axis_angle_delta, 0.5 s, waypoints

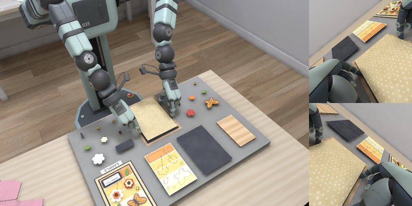R 628 -74 833, 0 25 -97, 100 0 0, 47, tips 12 -1 105, 13 80 105, 5 37 61, -9 34 55. L 626 63 831, -1 -26 -97, -100 0 1, 47, tips 12 2 105, 13 -80 105, 5 -36 62, -9 -34 55. Base. Camera 1147 -258 1516, -61 32 -73, 51 86 -5

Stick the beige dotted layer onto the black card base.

right position: -0.1 -0.2 0.6; rotation: 0.00 -0.19 -0.98 0.6; gripper: 5.1; thumb: 0.1 -0.3 0.0; index: 0.0 0.3 0.0; middle: 0.0 0.0 0.1; ring: 0.0 0.0 0.1
left position: 0.0 0.4 0.8; gripper: 5.0; thumb: 0.0 0.2 0.0; index: 0.0 -0.2 0.0; middle: 0.0 0.0 0.1; ring: 0.0 0.0 0.0
base: 0.0 0.0 0.0
